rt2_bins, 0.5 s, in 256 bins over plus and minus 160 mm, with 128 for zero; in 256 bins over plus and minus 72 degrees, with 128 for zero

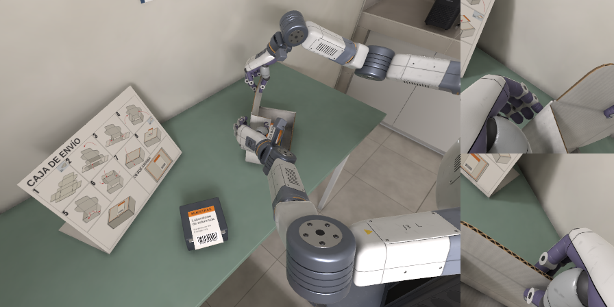R 695 -44 233, -9 -3 -100, 95 31 -10, 0, tips 14 35 124, 22 47 124, 6 47 121, -10 44 57, -22 41 51. L 645 54 180, 28 -91 -31, -96 -29 0, 54, tips 15 -10 124, 21 -79 125, 4 -79 125, -13 -80 122, -28 -82 109. Base. Camera 353 644 764, 36 -56 -75, -84 -54 0

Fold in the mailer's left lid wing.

0 128 128 132 128 128 128 255 128 128 128 128 128 128 128 128 128 128 128 128 128 128 128 126 120 137 129 128 130 185 127 118 128 128 140 128 128 140 128 128 140 128 128 138 128 128 128 128
